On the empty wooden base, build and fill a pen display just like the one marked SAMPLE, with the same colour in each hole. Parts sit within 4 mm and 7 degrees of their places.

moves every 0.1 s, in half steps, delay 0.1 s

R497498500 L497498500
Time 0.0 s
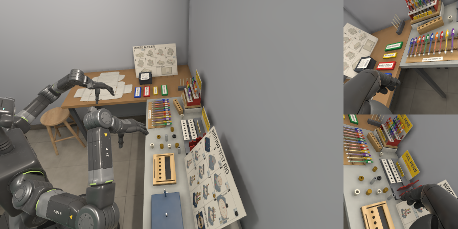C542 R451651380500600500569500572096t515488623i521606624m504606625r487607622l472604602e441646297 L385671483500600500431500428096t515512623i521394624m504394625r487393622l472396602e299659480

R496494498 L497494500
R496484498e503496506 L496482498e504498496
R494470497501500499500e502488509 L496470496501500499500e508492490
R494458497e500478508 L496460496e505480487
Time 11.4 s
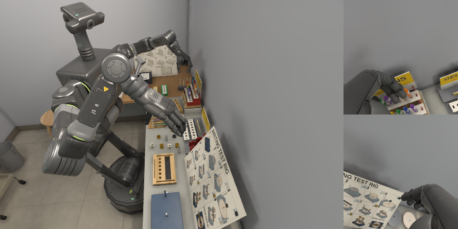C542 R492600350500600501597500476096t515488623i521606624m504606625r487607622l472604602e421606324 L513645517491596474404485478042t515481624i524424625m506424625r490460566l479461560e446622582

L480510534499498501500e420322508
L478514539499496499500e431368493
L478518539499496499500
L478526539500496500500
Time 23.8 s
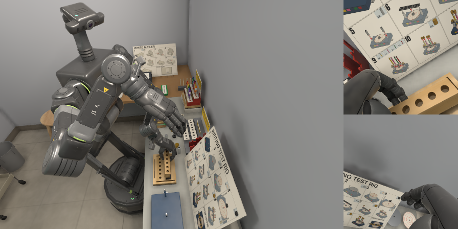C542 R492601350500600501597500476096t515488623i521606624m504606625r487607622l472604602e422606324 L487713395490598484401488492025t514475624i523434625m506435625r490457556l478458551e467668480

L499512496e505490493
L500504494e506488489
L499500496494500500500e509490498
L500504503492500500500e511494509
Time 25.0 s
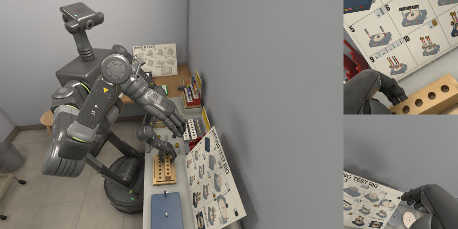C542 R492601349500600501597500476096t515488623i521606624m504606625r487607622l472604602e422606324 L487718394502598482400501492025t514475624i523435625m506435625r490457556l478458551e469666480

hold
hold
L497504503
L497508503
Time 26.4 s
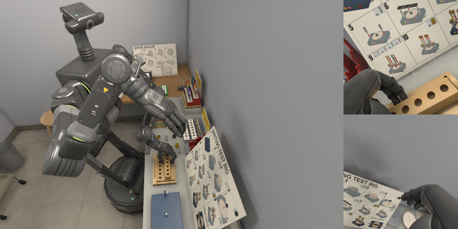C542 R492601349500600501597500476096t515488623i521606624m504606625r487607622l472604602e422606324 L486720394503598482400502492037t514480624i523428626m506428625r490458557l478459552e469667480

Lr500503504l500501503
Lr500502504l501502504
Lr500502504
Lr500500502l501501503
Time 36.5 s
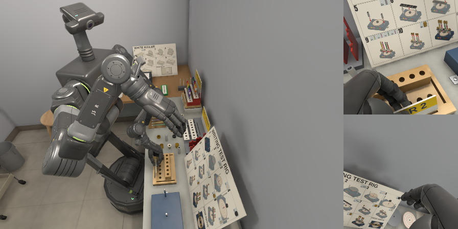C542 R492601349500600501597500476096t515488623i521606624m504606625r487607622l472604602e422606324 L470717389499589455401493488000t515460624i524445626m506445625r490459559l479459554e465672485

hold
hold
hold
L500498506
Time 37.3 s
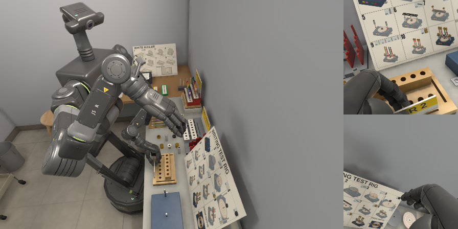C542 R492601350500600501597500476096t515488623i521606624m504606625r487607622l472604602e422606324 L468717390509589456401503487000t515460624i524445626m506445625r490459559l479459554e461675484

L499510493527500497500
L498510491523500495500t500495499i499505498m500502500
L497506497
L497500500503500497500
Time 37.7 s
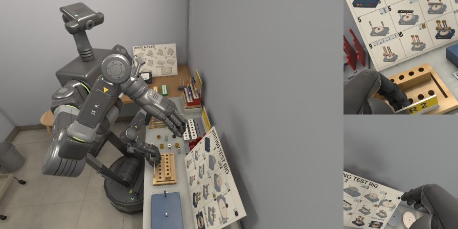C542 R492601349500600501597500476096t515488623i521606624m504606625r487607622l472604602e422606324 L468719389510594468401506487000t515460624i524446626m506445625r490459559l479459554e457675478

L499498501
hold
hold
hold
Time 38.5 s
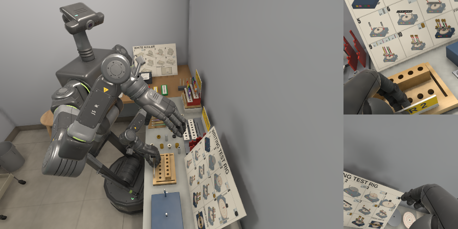C542 R492600350500600501597500476096t515488623i521606624m504606625r487607622l472604602e422606324 L468720388511595469401507487000t515460625i524446625m506445625r490459559l479459554e456675477

L499500501t500495498i499503499
Lt500499500i500501500m500501500
Lt500501500i500499500m500499500
Lt500502500i500499500m500498500
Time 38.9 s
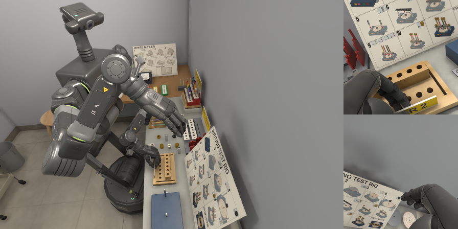C542 R492601350500600501597500476096t515488623i521606624m504606625r487607622l472604602e422606324 L468721388511595469401507487000t515460625i524446626m506445625r490459559l479459554e456675477

Lt500502500i500498500m500498500
Lt500503500i500497500m500497500
Lt500505500i500496500m500496500r500500501l500500501
Lm500498500r500501503
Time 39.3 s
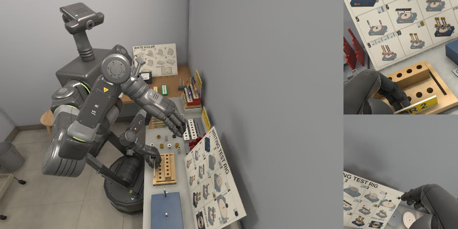C542 R492601350500600501597500476096t515488623i521606624m504606625r487607622l472604602e422606324 L468721388511595469401507487006t515464625i524443626m506442625r490459559l479459554e456675477

Lm500499500r500502503l500500503
Lr500502503l500500503
Lt500500499r500500502l500500502
Lr500500502l500500502
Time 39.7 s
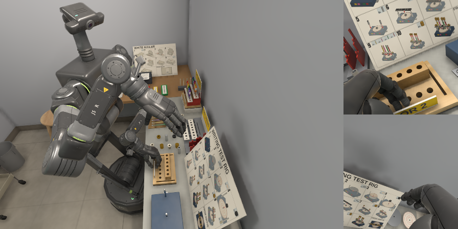C542 R492601350500600501597500476096t515488623i521606624m504606625r487607622l472604602e422606324 L468721388511595469401507487012t515467625i524440626m506440625r490461563l478459557e456675477

hold
Lr500500502l500501501
Lr500499502l501502502
hold
Rr500499500
Ri501500500m501500500r500480501l501492504 L499498501
Ri502500500m502500500r501448487l503463506
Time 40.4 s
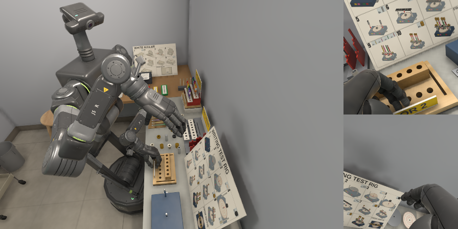C542 R492601350500600501597500476096t515488623i521606624m504606625r487605622l472604602e422606324 L468721388511595469401507487012t515467624i524440626m506440625r491460566l479461560e456675477

Ri502500500r502438457l507439486
Rr502460448l506448460
Rr502488463l504475456
Rr501499488l500497472
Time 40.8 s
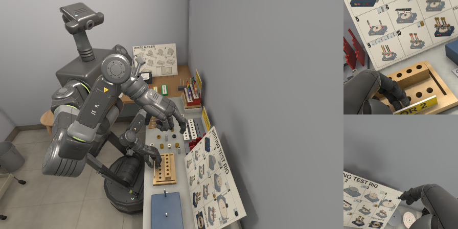C542 R492601350500600501597500476096t515488623i523606624m506606625r490540575l479539578e422606324 L468721388511595469401507487012t515467624i524440626m506440625r491460566l479461560e456675477

Rr500500498l500500492
Rr500500498l501500498 L500494503
Rr500500498l501500498 L498480504
Rr500500498l500500498 L498464507
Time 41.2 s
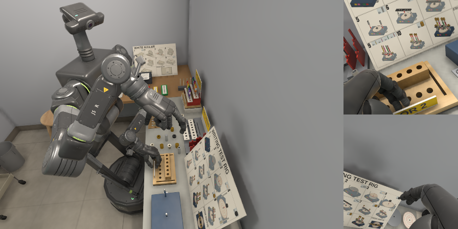C542 R492601350500600501597500476096t515488623i523606624m506606625r490540568l479538562e422606324 L468720388511595469401507487012t515467624i524440626m506440625r491460566l479461560e456675477

Rr500500498l500500499 L497458508
Rl500501499 L498462510
L498476507
hold
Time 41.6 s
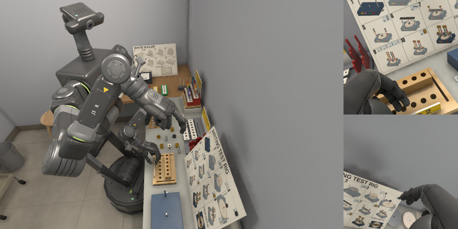C542 R492600350500600501597500476096t515488623i523606624m506606625r490540566l479539560e422606324 L468713389511595469401507487012t515467624i524440626m506440625r491460566l479461560e458675478

hold
hold
Re487494495
Re476480492
Re466468490 L499496501
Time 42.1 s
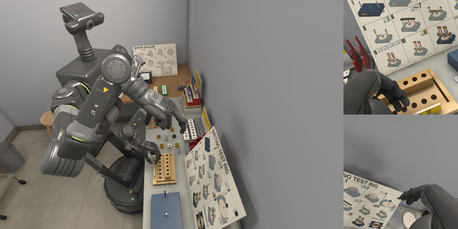C542 R492601349500600500597500476096t515488623i523606624m506606625r490540566l479539559e421605324 L468713390511595469401507487012t515467624i524440626m506440625r491460566l479461560e458675478

Re465464491
Re466466493
Re468470494 L500498503
Re470466497
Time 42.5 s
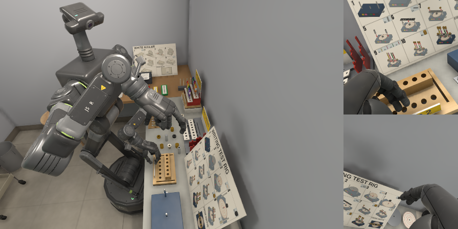C542 R492600350500600500597500476096t515488623i523606624m506606625r490540566l479539559e415598322 L467712389511595469401507487012t515467624i524440626m506440625r491460566l479461560e458674478

Re472468499
Re473468500
Re474468502
Re474470502
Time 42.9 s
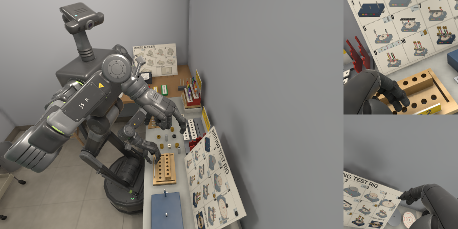C542 R492601350500600500597500476096t515488623i523606624m506606625r490540566l479539559e410591322 L467712389511595469401507487012t515467624i524440626m506440625r491460566l479461560e458674478

Re476470503
hold
hold
hold
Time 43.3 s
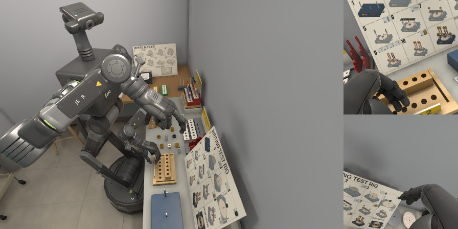C542 R492600350500600501597500476096t515488623i523606624m506606625r490540566l479539559e406586323 L467712389511595469401507487012t515467624i524440626m506440625r491460566l479461560e458674478

R495498518500506497500t500502500i500495501m500498500
R490498539503514494500t500507501i500490501m500493500
R484496563505524493500t500512501i500486501m500488500e500484506
R481496577505530490500t500514501i501488500m500488500e507476510
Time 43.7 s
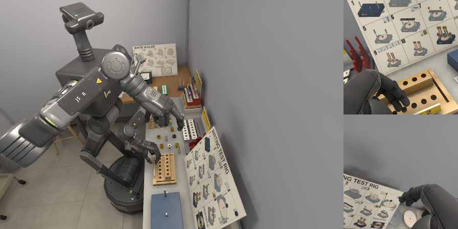C542 R491601354502600502595498469092t515493624i523597626m506601625r490540566l479539559e406585323 L467712389511595469401507487012t515467624i524440626m506440625r491460566l479461560e458674478

R482498587505534487500t500511500i501489500m500488500e516470515
R487498590508534488500t500510500i500489500m500488500
R499498588508536488500t500511500i500488500m500488500
R512498584508536488500t500512500i500488500m501488500
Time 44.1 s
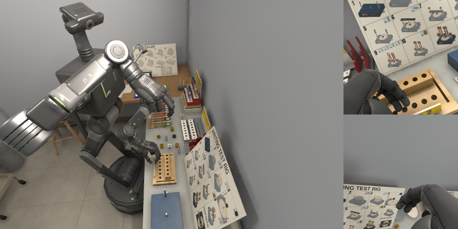C542 R488600372512599505585492447061t515508624i524582626m506585625r490540566l479539559e409579326 L467712390511595469401507487012t515467624i524440626m506440625r491460566l479461560e458674478

R525498580508536488500t500511500i500488500m501488500
R535500579508536488500t500510500i500487500m500488500e568452560
R540502580508536488500t500509500i500491500m500488500
R543506577508536488500t500510500i500493500m500489500
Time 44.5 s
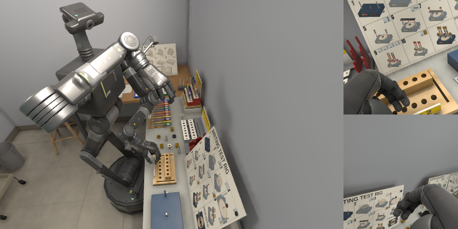C542 R494601388522597505567489427031t515521625i524566626m506570625r490540566l479539559e423569337 L468712389511595469401507487012t515467624i524440626m506440625r491460566l479461560e458674478

R549526574508536488500t500510500m500494500e570468580
R554548568508534488500t500503499i499496499m500498499e561474582
R550572555506528489500t501513496i499492497m499492497r500501498l500500498e561496569
R545588540506522492500t500501500i500500499m500499500r500501500l500500501
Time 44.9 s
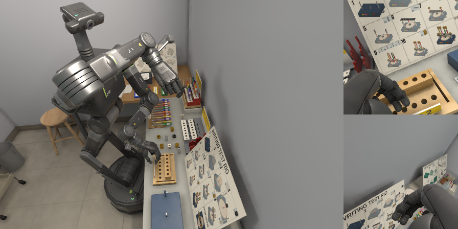C542 R505608403532595504546488412015t515531624i523559625m506561625r490540566l479539559e437562354 L468713390511595469401507487012t515467624i524440626m506440625r491460566l479461560e458674478

R538596527505516493500t500508498i500498499m500497499r500500499l500500499
R537602523503512494500t501513496i499495499m500495498r500500497l500500498
R536604521502512496500t500497501i500503501m500502501r500500501l500500501e554548535
R536602521502512496500l500500502e552554536
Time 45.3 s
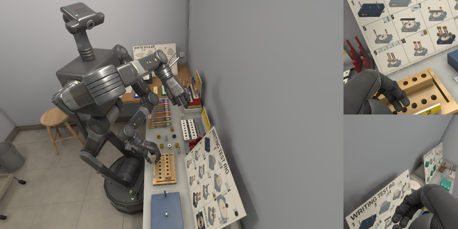C542 R513629408536593503535489407000t516543621i523555623m506555623r490540564l479539557e450570363 L468712389511595469401507487012t515467624i524440626m506440625r491460566l479461560e458674477

R534602523502512496500r500500502e551568532
R534600523503510494500e547574533
R533602521503512494500m500501500e542574537
R534600520503512494500e536566543
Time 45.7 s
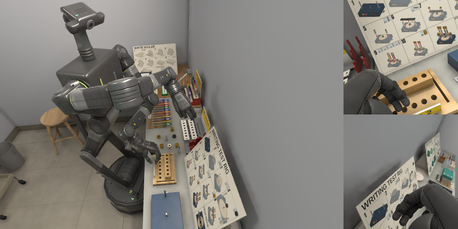C542 R521651412539592501526490404013t515533624i523561625m506560625r490540566l478539560e461583370 L468713390511595469401507487012t515467624i524440626m506440625r491460566l479461560e458674477

R534600520502512496500e532574541
R536602521502510496500e529590541
R534602523503512494500e524606535
R534600520503512494500e514612536
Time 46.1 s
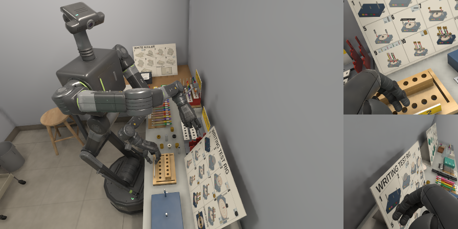C542 R529672416541591499518491402013t515533624i523561625m506561625r490540566l478539560e468599379 L468712390511595469401507487012t515467624i524440626m506440625r491460566l479461560e458674477

R532594517502510496500e504610534
R526584514502508496500e497602532
R518566508e493584525
R511546503e492560515
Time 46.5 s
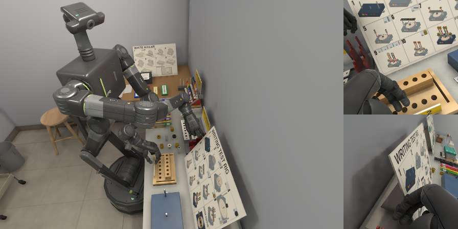C542 R536692420543590497510492401013t515533624i523561625m506561625r490540566l478539560e469622387 L468712390511595469401507487012t515467624i524440626m506440625r491460566l479461560e458674477

R504522499
hold
hold
hold
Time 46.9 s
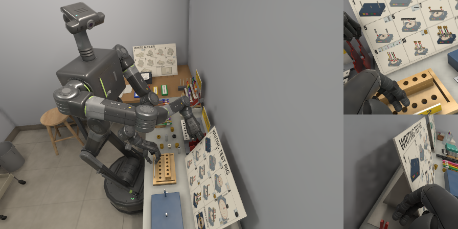C542 R537696420544590497510492401013t515533624i523561625m506561625r490540566l478539560e468630389 L468712390511595469401507487012t515467624i524440626m506440625r491460566l479461560e458674477

hold
hold
R499496501
hold
R499496501
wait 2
R503510500e494516500
R507526499e490538507
R509540498500498500500e488548511
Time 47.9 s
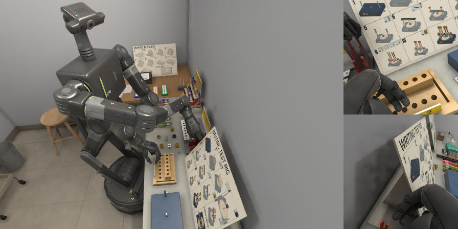C542 R537697420544590497510492401013t515533624i523561625m506561625r490540566l478539560e468631389 L468712390511595469401507487012t515467624i524440626m506440625r491460566l479461560e458674477

R510542499e487546512
R510538499499498499500e487542515
R507536499e485542516
R506528500e487532515
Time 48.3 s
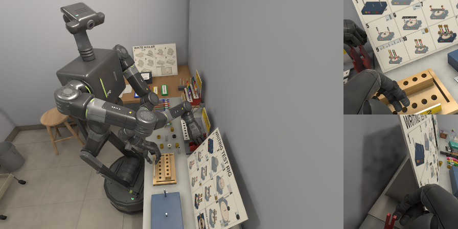C542 R539706419544590498511492401013t515533624i523561625m506561625r490540566l478539560e465640391 L468712390511595469401507487012t515467624i524440626m506440625r491460566l479461560e458674477

R503524500
R501512501
hold
hold
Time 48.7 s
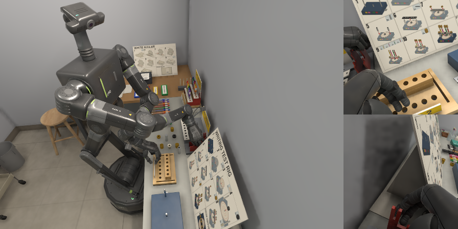C542 R541711419544590497512492401013t515533624i523561625m506561625r490540566l478539560e463645394 L468712390511595469401507487012t515467624i524440626m506440625r491460566l479461560e458674477

hold
Rt500504500i500496500m500495500
hold
Rt500504500i500496500m500495500
Rt499504500i500496500m500495500
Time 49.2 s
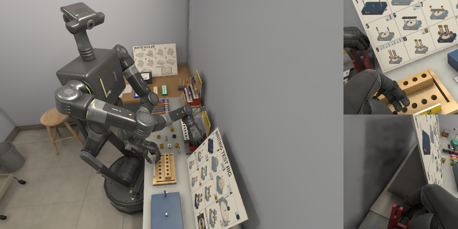C542 R541711419544590498512492401006t516536624i523557625m506557625r490540566l478539560e463645394 L468712390511595469401507487012t515467624i524440626m506440625r491460566l479461560e458674477

Rt499504500i500496500m500495500
Rt500499500i500495500m500498500
Rt500503499i500499500m500499499
Rt501508497i499499499m500497498r500500498l501500498
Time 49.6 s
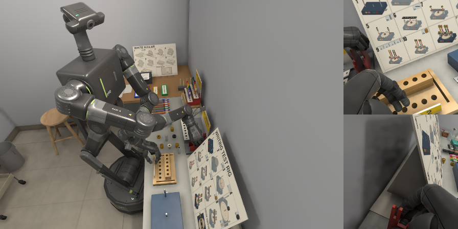C542 R541711419544590498512492401003t515536625i524554626m506553626r490540566l478539560e463645394 L468712390511595469401507487012t515467624i524440626m506440625r491460566l479461560e458674477

Rt501511497i499499499r500500497
Ri499497498m500496498r500500497l501500497
Ri499496498r500500497
Rm499495498r500500497l501500498
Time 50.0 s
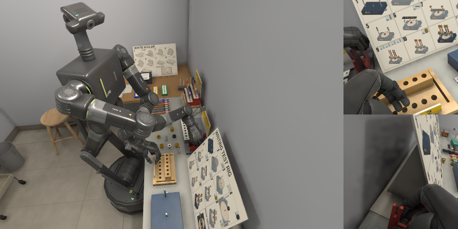C542 R541711419544590498512492401001t516538624i523555625m507554625r490540563l479539557e463645394 L468712390511595469401507487012t515467624i524440626m506440625r491460566l479461560e458674477

R499490501r500500497l500500498
R499474501e496504490
R499464501i500496499r500500497l500500498e498502486
R499462501
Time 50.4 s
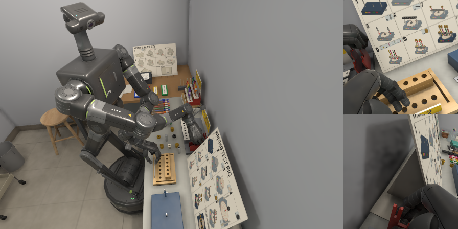C542 R541708419544590498512492401001t515538624i523555625m506554626r491540560l479539555e463645393 L468712390511595469401507487012t515467624i524440626m506440625r491460566l479461560e458674477

R500470500r500501498l500501498
R499482501
hold
R499498501r499501499l500501499
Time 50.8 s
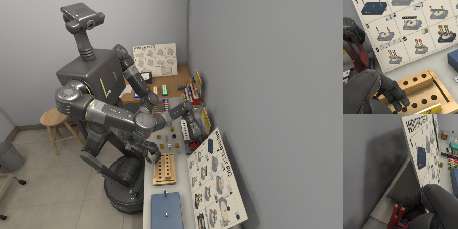C542 R540703419544590498512492401001t515538624i524555625m506554626r491541558l479540553e463644391 L468712390511595469401507487012t515467624i524440626m506440625r491460566l479461560e458674477

hold
R491490502 L498496510500502500500
R479472503r500501499l500501499 L499490528501508499500e521496526
R469452504503498500500 L499482552506516497500
R460438504506498503500 L499476574507524496500
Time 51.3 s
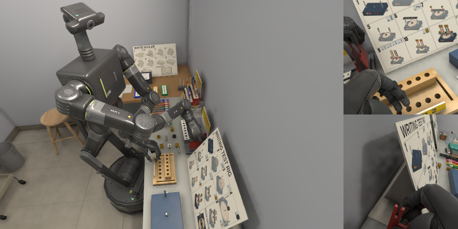C542 R538700419544590498512492401001t515538624i524555625m506554626r490542556l478542551e463643389 L468711393510595470401508491012t515467624i524440626m506440625r491460566l479461560e459674480

R460432498512494508500 L500472589509530498500
R468430489522488512500 L501470599510532499500e553480600
R477432481530484516500 L507474602510532502500e553468609
R481434479533484516500 L512480602510532505500e547462617
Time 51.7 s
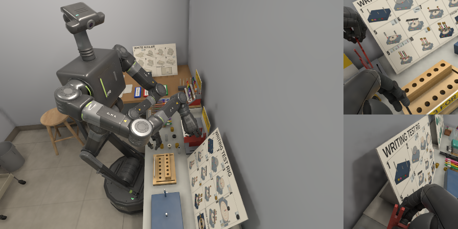C542 R531687418538592511518504402001t515538624i524555625m506554626r490542556l478542551e462639377 L468706412506596474401509513012t515467624i524440626m506440625r491460566l479461560e469672498

R477436472533484516500 L519488601509530510500e538454628
R466442460532484517500 L525494604509528516500e528444634
R453456443528486513500 L531496602508528520500e519432637
R441482426521490508500e435498405 L534500599507526523500e508424633
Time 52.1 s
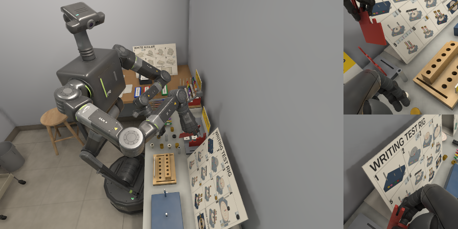C542 R525674412525590535527529408001t515538624i524555625m506554626r490542556l478542551e457635361 L472704434493598480406500534012t515467624i524440626m506440625r491460566l479461560e476663524

R435506413513494505500e424502407 L534502599509524524500e497418622
R435518411507498505500 L532496598509524524500e489414610
R432526410504500502500 L531488599512524525500
R433528412 L528478599515522522500
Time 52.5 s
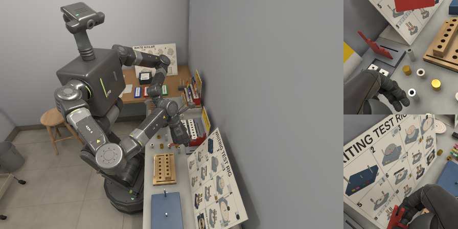C542 R512676395521587544529537412001t515538624i524554625m506554626r490542556l478542551e443635342 L478704455473596489415482550012t515467624i524440626m506440625r491460566l479461560e476646549

R435530413500502497500 L521468594516520518500
R436534415497506494500 L514458593519518515500
R441538424492510488500 L510450588521518514500
R451540434487516482500e424498470 L507444588524518511500
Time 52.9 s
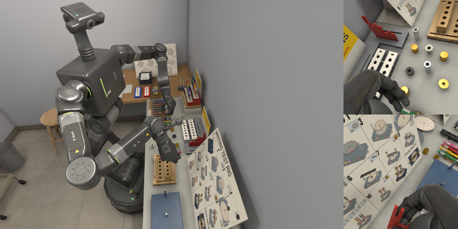C542 R499683377525587543527536411001t515538624i524554625m506554626r490542556l478542551e423636329 L481697475461592505426466558012t515467624i524440626m506440625r491460566l479461560e471631564

R461538451484520477500e444504483 L506442587525518510500
R475534469483524475500 L506442587525516510500
R482538481483522475500 L505446582524516511500
R488544487485518478500 L505450577522514510500
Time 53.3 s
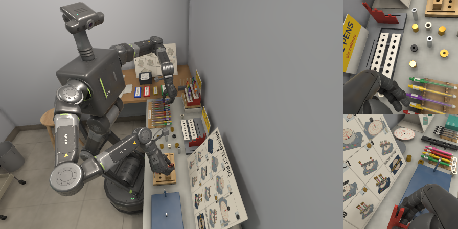C542 R493691367545585528519521404001t515538624i524554625m506554626r490542556l478542551e410637324 L482685494457587524436452559012t515467624i524440626m506440625r491460566l479461560e466621571

R491548490488514484500 L504458564519512509500
R495544494 L505468547514510506500
R499532499 L503480527510506505500
hold
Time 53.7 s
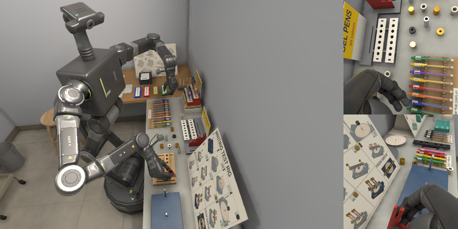C542 R492700365554582518513513402001t515538624i524554625m506554626r490542556l478542551e408644327 L483677506455581537443442558012t515467624i524440626m506440625r491460566l479461560e461617575

L500498503
L499500501501500499500
hold
hold
